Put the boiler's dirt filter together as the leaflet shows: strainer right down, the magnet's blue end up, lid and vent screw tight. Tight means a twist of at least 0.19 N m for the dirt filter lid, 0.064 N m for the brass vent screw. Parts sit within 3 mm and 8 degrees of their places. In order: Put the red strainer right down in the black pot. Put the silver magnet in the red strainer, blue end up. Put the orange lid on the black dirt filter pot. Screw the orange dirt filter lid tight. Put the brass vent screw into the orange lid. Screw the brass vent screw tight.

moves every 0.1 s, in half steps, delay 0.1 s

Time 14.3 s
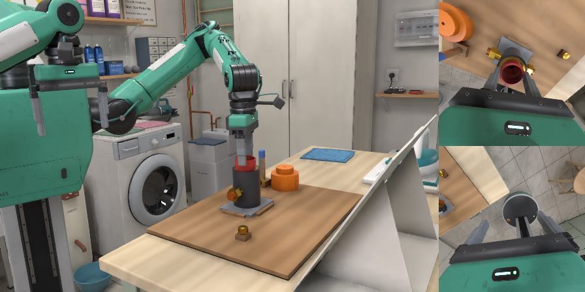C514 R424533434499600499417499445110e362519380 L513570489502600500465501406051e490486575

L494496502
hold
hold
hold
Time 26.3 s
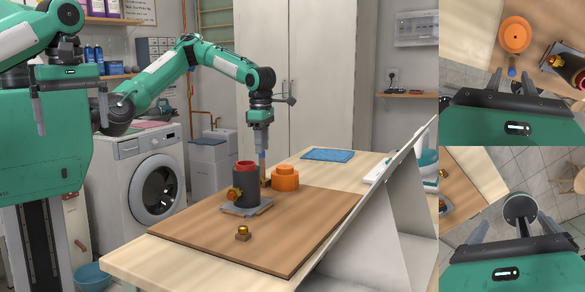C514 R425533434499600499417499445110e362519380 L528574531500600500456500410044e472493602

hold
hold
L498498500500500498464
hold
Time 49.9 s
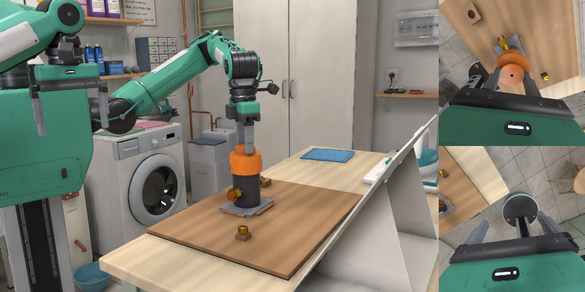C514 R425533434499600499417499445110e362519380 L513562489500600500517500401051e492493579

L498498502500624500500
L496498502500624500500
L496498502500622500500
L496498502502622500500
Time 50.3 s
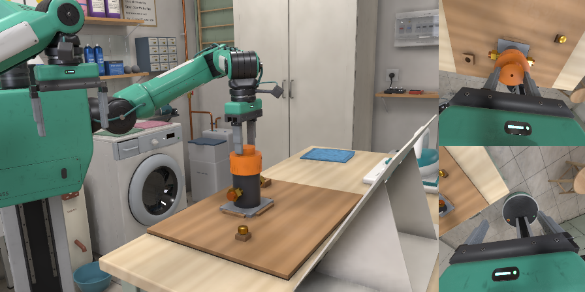C514 R425533434499600499417499445110e362519380 L513562489500600500426500433051e497506582

L496498502502624500500
L496498502500624500500
L496498502500622500500
L496498502500622500500
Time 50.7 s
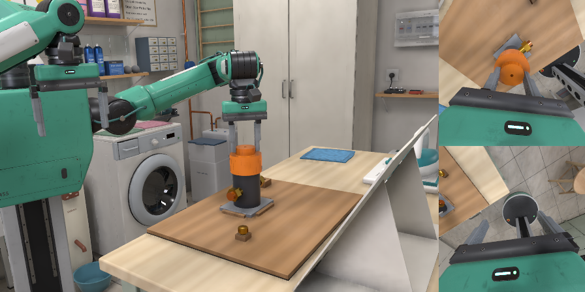C514 R425533434499600499417499445110e362519380 L513562489500600500400500506051e499511582

L496498502500622500500
L496498502502624500500
L496498502502624500500
L496498502500624500500
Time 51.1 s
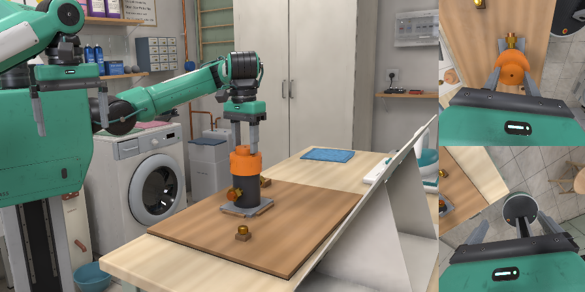C514 R425533434499600499417499445110e362519380 L514562489500600500442500582051e501515581

L496498502500622500500
L496498502502622500500
L496498502502622500500
L496498502500616500500
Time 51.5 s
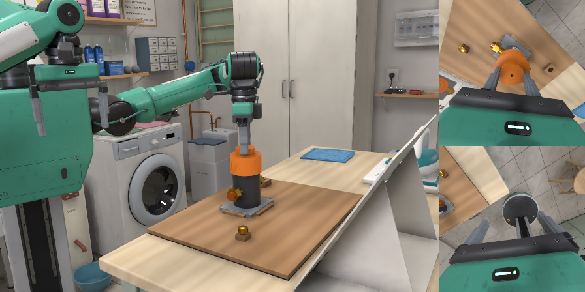C514 R425533434499600499417499445110e362519380 L514562489500600500528500596051e501518581

L496498502500574500500
hold
hold
hold
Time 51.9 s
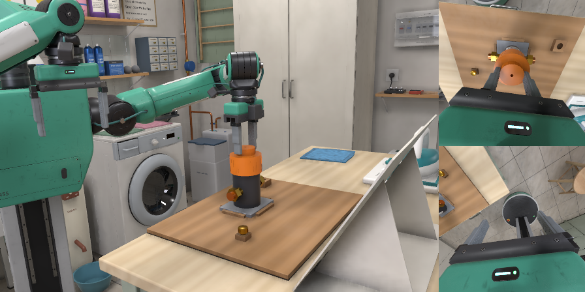C514 R425533434499600499417499445110e362519380 L514562489500600500566500575051e502519581

L496498502502472500514
L496498502500442500512
L496498502500412500500e500496498
L498498502500394500500
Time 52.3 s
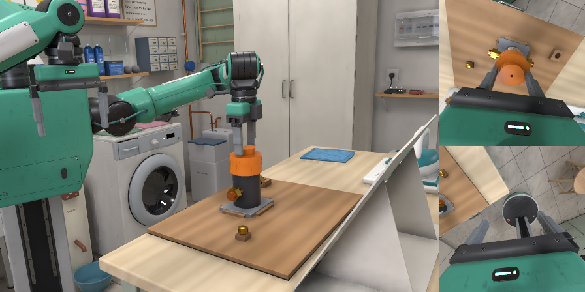C514 R425533434499600499417499445110e362519380 L513563490500600500543500590063e502518581

L498498500502384500500
L496496500500382500500
L496496500500382498500
L496498502500384498500
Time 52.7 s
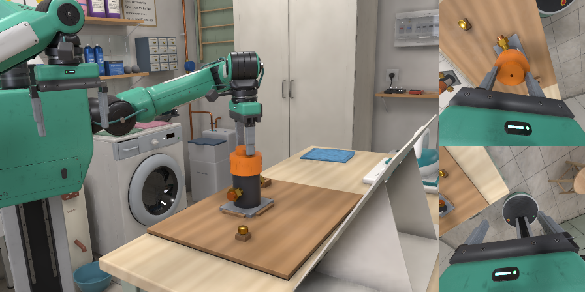C514 R425533434499600499417499445110e362519380 L513562489500600500462500592063e501516581

L498498502500384500500
L498498500500382500500e496482498
L498498500500382500500
L496498502500382500500
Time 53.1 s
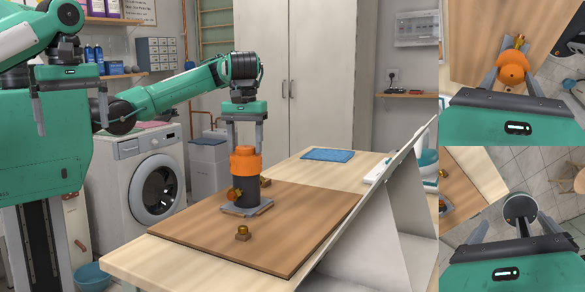C514 R425533434499600499417499445110e362519380 L514563489500600500405500531063e500513581

L496496502500384500500
L496496500500384500500
L498498500500384500500
L498498502500382500500
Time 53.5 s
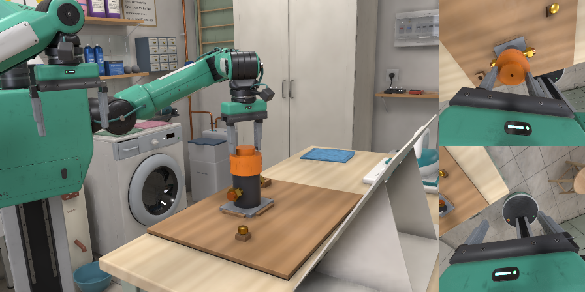C514 R425533434499600499417499445110e362519380 L513562489500600500414500449063e498507581

L498498502500382498500
L496496500500384498500
L496496500498384500500
L496498500498384500500
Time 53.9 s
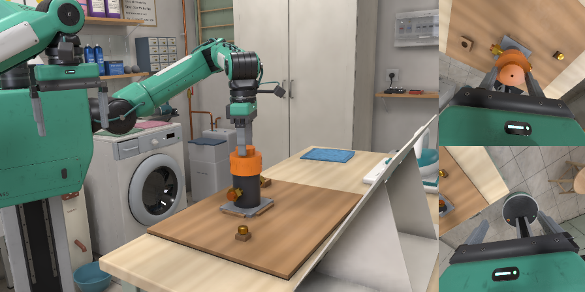C514 R425533434499600499417499445110e362519380 L513562489500600500493500400063e494497580

L496498502500384500500
L496498502500382500500
L498496500500382498500
L498496500500390498500
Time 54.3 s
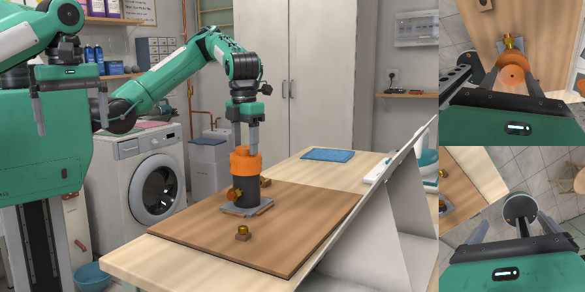C514 R425533434499600499417499445110e362519380 L513563490500600500563501422063e490489578

L496496500500430500500
L496498502498474500500
hold
L498498502
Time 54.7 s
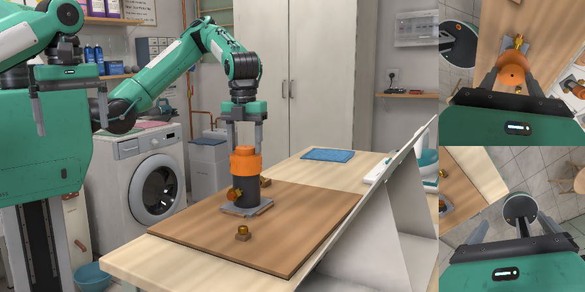C514 R425533434499600499417499445110e362519380 L513563490500600500589500455063e486482575

L498496500500504500477
L498496500500518500500
L498498500500536500500
L498498500500568500500
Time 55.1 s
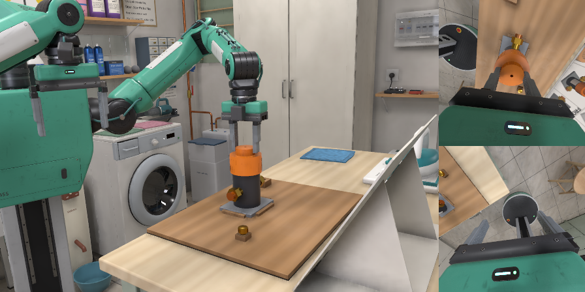C514 R425533434499600499417499445110e362519380 L514562490500600500585500447050e487483576

L498498500500596500500
L498498500500610500500
L496498500500614500500
L496498500500614500500
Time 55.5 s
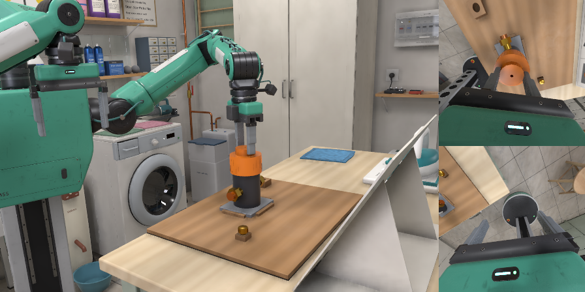C514 R425533434499600499417499445110e362519380 L514563489500600500531500405050e492492579

L496498502500612500500
L496498502500612500500
L496498502500612500500
L496498502500612500500
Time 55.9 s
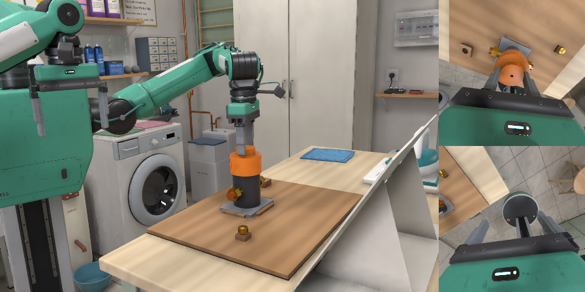C514 R425533434499600499417499445110e362519380 L514563489500600500451501413050e496502581

L496498502500612502500
L496500502500612502500
L496500504500612500500
L498500504500612500500
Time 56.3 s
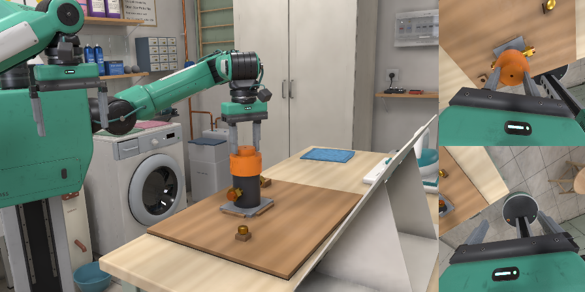C514 R425533434499600499417499445110e362519380 L514563489500600500403500476050e499509581

L498500504500614500500
L498500502500612500500
L498500502502612500500
L498500502502614500500
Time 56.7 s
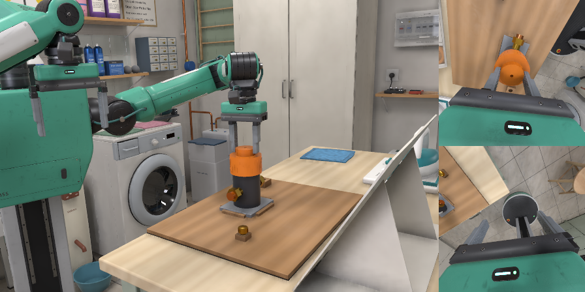C514 R425533434499600499417499445110e362519380 L513563489500600500417500555050e500515581

L498500502502612500500
L498500504500612500500
L498500502500608500500
L498498502500490500500
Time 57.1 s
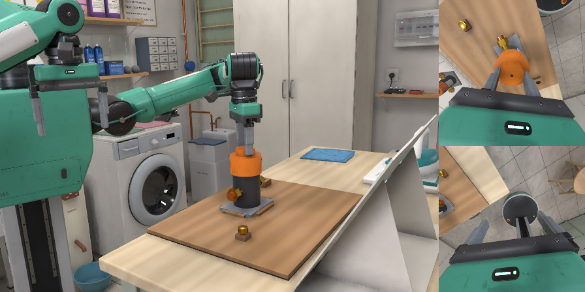C514 R425533434499600499417499445110e362519380 L514563489500600500491500600052e501518581

hold
hold
hold
hold
L496498500500514500500
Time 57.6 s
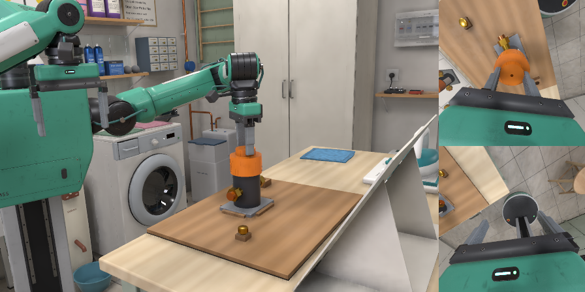C514 R425533434499600499417499445110e362519380 L514563489500600500469500595050e501517581

L496498500500530500500
L496498500500536500500
L496498500500532500500
L496498502500520498500
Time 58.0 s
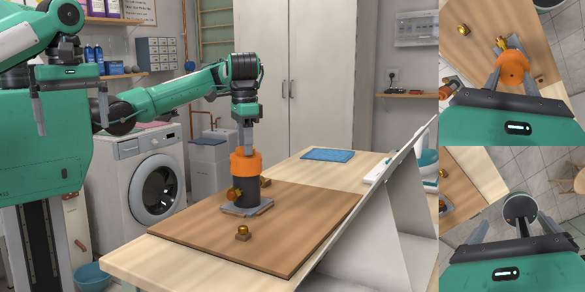C514 R425533434499600499417499445110e362519380 L514563489500600500483500599051e501517581

L498498502500510498500
hold
L496498500
L496498500500504500514
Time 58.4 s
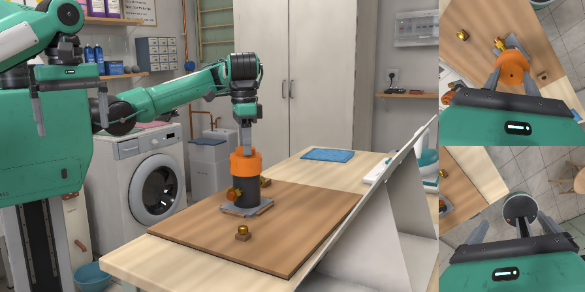C514 R425533434499600499417499445110e362519380 L514563489501600500491500600051e501517581

L496496500500504500512
L496494500
L496492502
L498488502500498500500
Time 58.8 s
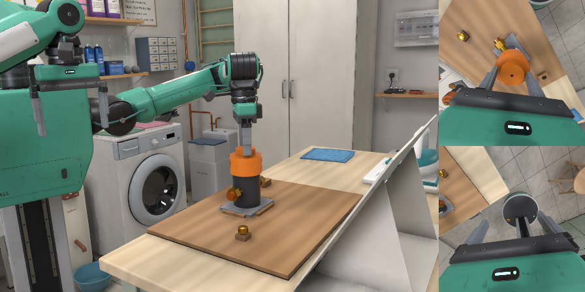C514 R425533434499600499417499445110e362519380 L513562489500600500492500600063e501517581

L498478502500486500500
L496468498500466500500
L494462486500434500500
L494462472500406500481
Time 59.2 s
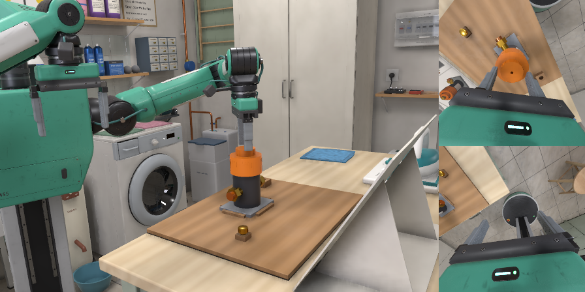C514 R425533434499600499417499445110e362519380 L513558489500600500475500597063e500511580

L491480452500394500500e491418454
L489502434500390500500e495418434
L489524424500390500500
L489536420498390500500
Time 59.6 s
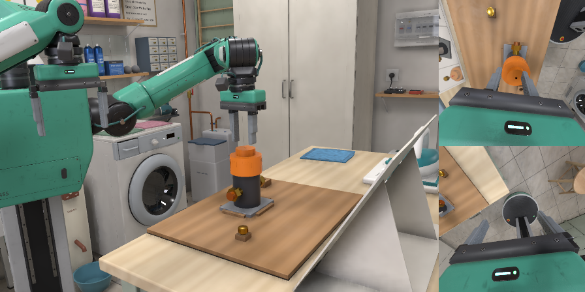C514 R425533434499600499417499445110e362519380 L512556478500600501414500552044e498493567

L489544422498390498500
L489548426498390498500
L489552428498390500500
L491556430498390500500e507484404
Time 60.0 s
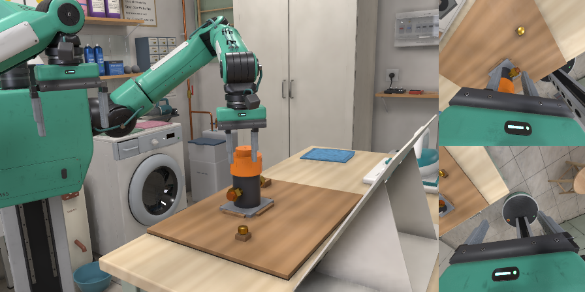C514 R425533434499600499417499445110e362519380 L510564464501600501401501484044e497483552

L491560434498390500500e521516418
L491560440498392500500e529538432
L493558452498398500500e531546446
L493550464498408498500e521534454
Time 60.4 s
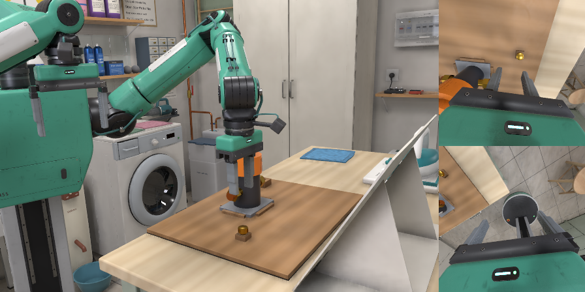C514 R425533434499600499417499445110e362519380 L509577450500600501443501418044e499484534

L494538478498432498500e516526470
L494524488498456500500e516526486
L496512496498480500500e512520496
hold
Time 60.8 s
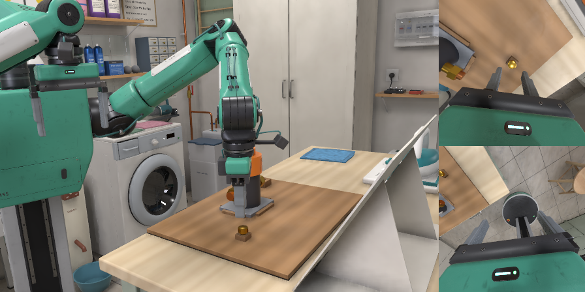C514 R425533434499600499417499445110e362519380 L508585444500600501491501400044e503490528

hold
hold
L500508502500500500500
L502520502
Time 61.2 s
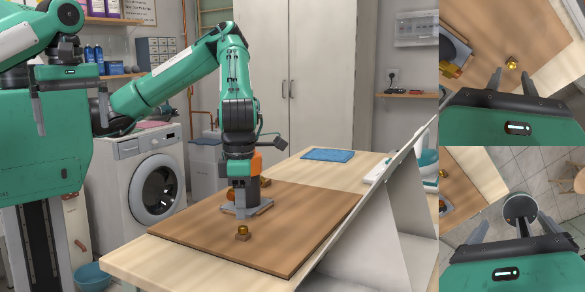C514 R425533434499600499417499445110e362519380 L508586444500600500493500400044e503491528

L502532502
L502538502
L500534502
L498526502
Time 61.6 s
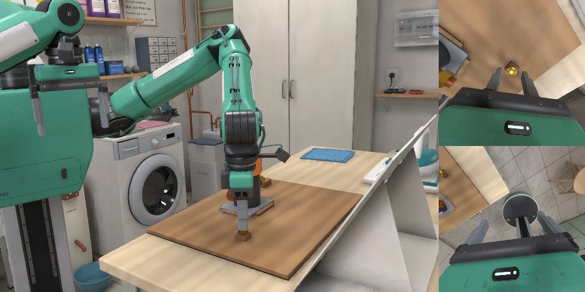C514 R425533434499600499417499445110e362519380 L509594444500600500493500400044e505494525

L496516502
L498506500
L498500500
hold
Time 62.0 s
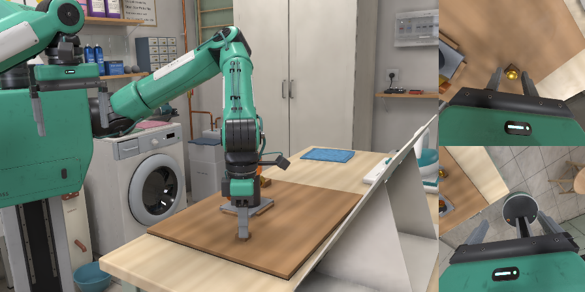C514 R425533434499600499417499445110e362519380 L509597444500600500493500400044e505495525

L496498502500500500466
hold
L498500500
L498500500
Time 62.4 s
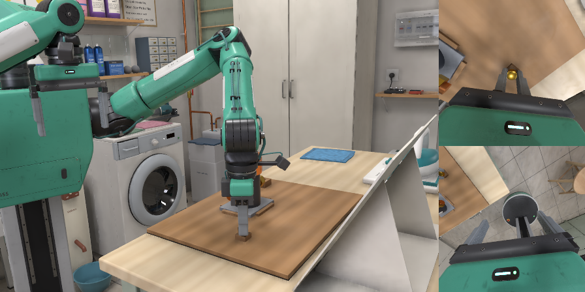C514 R425533434499600499417499445110e362519380 L509597444500600500493500400021e505495525

hold
hold
L498480500500492500500
L498458504500482500500
L498428516500466498500
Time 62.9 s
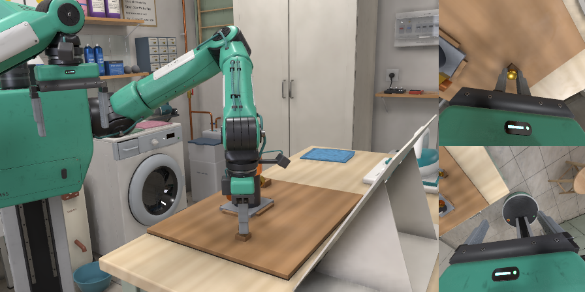C514 R425533434499600499417499445110e362519380 L509595444500600500497500400021e505494525

L498410530500454498500
L501404546500446500500
L503408560500444500500
L503412568500444500500
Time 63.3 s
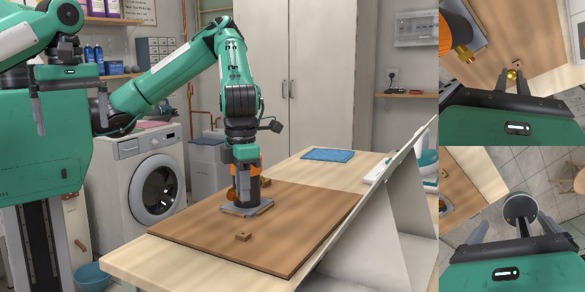C514 R424533434499600499417499445110e362519380 L510577451500600500531500405021e501487535

L503416574502444500500
L503422578502446500500
L503426582502446500500
L503432588500444500500
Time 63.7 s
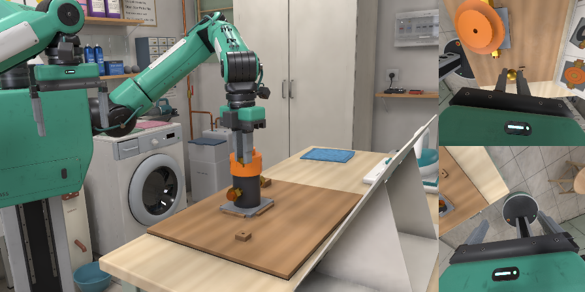C514 R425533434499600499417499445110e362519380 L511560467500600499566499425021e495482553

L505442590502444500500
L505462586502448500500
L505482574502454500500
L503506550502466500500
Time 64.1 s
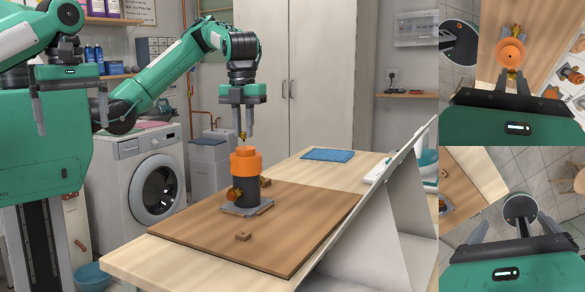C514 R425533434499600499417499445110e362519380 L513551486500600499591500459021e487483575

L500520526502478500500
L498516508
hold
L496498502
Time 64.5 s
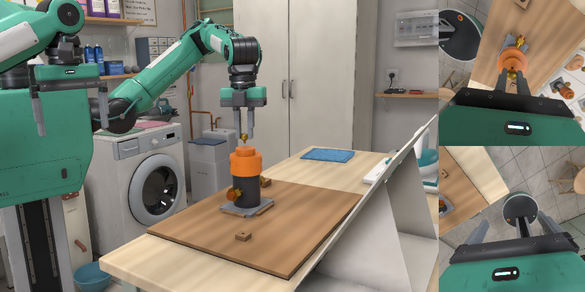C514 R425533434499600499417499445110e362519380 L513554489500600500595500468021e486483577

hold
hold
L500502500
L500506500
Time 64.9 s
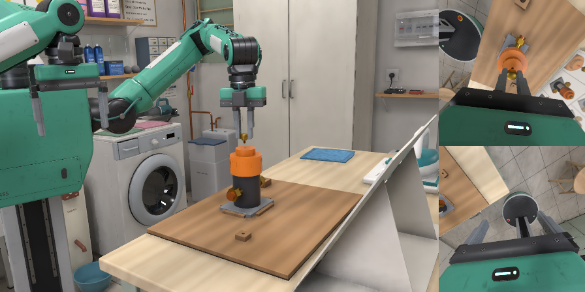C514 R425533434499600499417499445110e362519380 L513554490500600500595500468021e486483578

L500508500
L498508502
L496508502
L496508502
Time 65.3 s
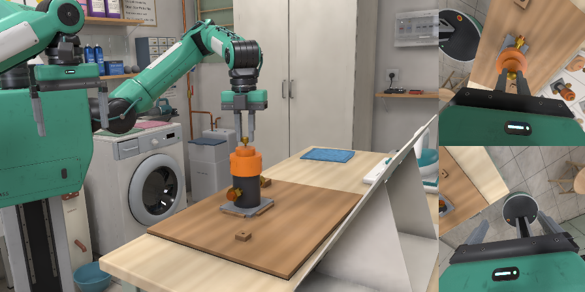C514 R425533434499600499417499445110e362519380 L514556490500600500595500468021e487484578

L496508500
L498508500
L498510500
L496510500
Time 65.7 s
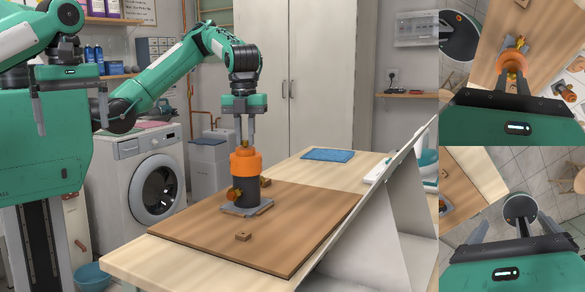C514 R425533434499600499417499445110e362519380 L514558490500600500595500468021e487485577

L498512500
L498498500
hold
hold
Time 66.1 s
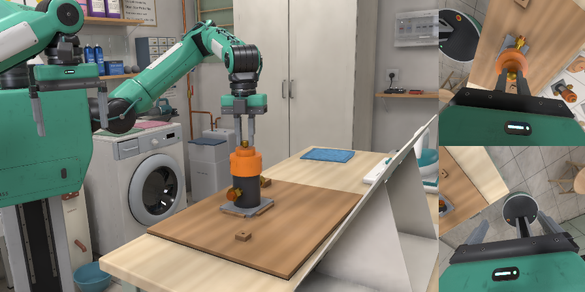C514 R425533434499600499417499445110e362519380 L514558490500600500595500468021e488485577

hold
hold
hold
L498498500500516500500
L498498500500538500500
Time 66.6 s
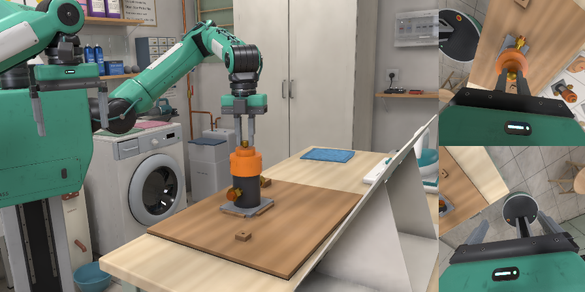C514 R425533434499600499417499445110e362519380 L514558490500600500594500467021e487485577

L496498500500570500500
L496498500500596500500
L496498500500610500500
L496498500500616500500
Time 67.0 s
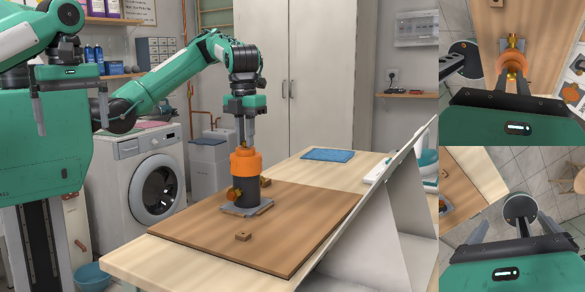C514 R425533434499600499417499445110e362519380 L514558490500600500563500422021e491491579

L496498502500616500500
L496498502500614500500
L496498502500614500500
L496498502500614500500
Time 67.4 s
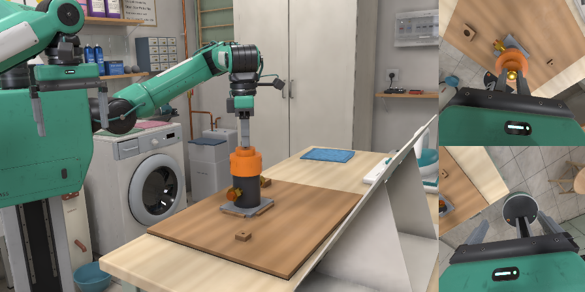C514 R425533434499600499417499445110e362519380 L514558489500600500483500401021e496502581

L496498502500614500500
L496498502502614500500
L496498502502614500500
L496498502500614500500
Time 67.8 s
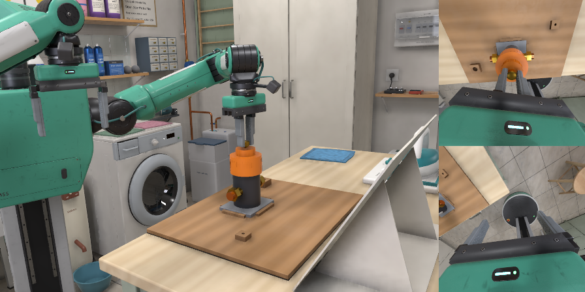C514 R425533434499600499417499445110e362519380 L514558489500600500411500455021e499510581

L496498504500614500500
L496498504500614500500
L496498504500614498500
L496498504500614498500
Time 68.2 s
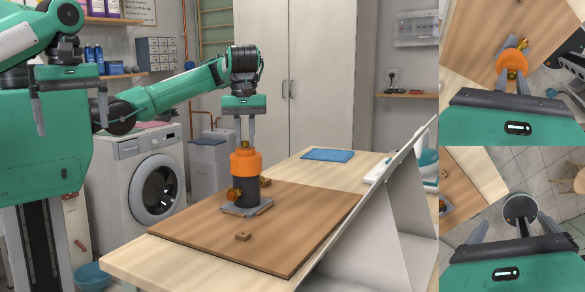C514 R425533434499600499417499445110e362519380 L513558489500600500403500526021e500513581

L496498504502614500500
L498498504502614500500
L498498504500614498500
L498496504500614498500
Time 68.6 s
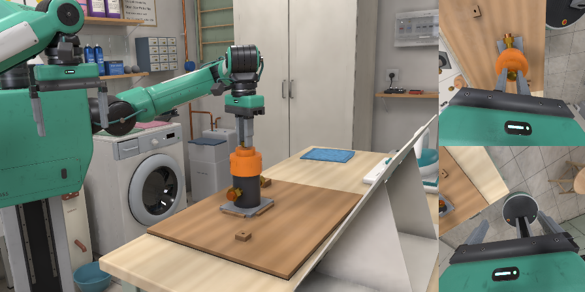C514 R425533434499600499417499445110e362519380 L513558489500600500464500593021e501517581

L498496504500614498500
L498494502500614500500
L498494502500614498500
L498494502500606498500e504506496
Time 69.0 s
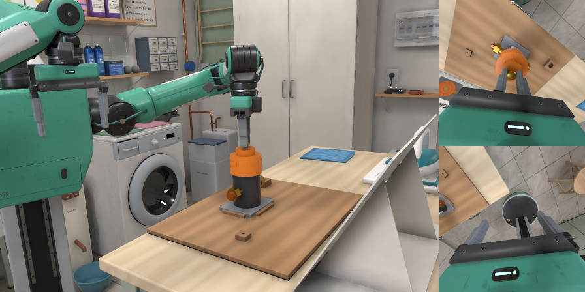C514 R425533434499600499417499445110e362519380 L513558489499600500535500594021e502518581

L498494502500568498500
hold
hold
hold
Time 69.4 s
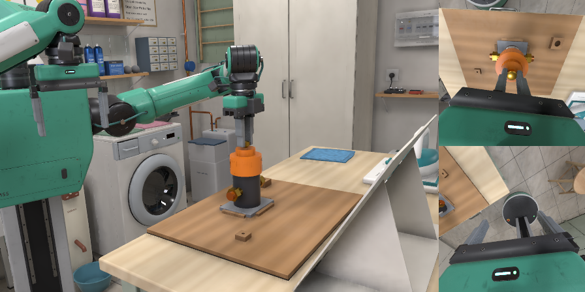C514 R425533434499600499417499445110e362519380 L513558490500600500569501572021e502520581

L496498502500500500500
hold
hold
hold
L496498502500500500500
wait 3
L498496502500464500515
L498494502500428500511
L498494500500402500500
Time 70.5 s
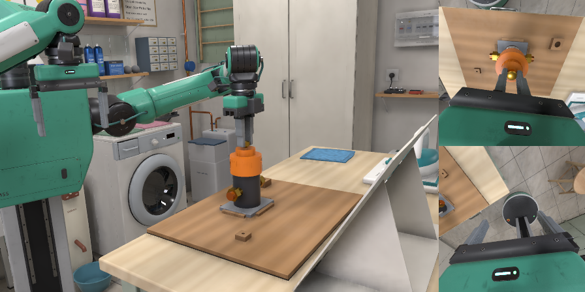C514 R425533434499600499417499445110e362519380 L513558490500600500563500578028e502519581

L498496500500386500500
L498498500502378500500
L496496500502376500500e498486498
L496496500500378500500
